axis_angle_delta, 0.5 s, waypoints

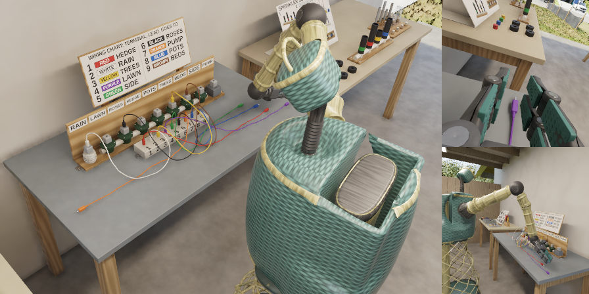R 538 -834 96, -14 -90 -42, -99 16 0, 28. Base. Camera -266 944 1355, 41 -64 -65, -82 -58 5

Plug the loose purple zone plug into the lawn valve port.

position: -2.2 -2.1 -4.9; rotation: -0.97 0.13 0.19 6.8
base: 0.0 0.0 0.0
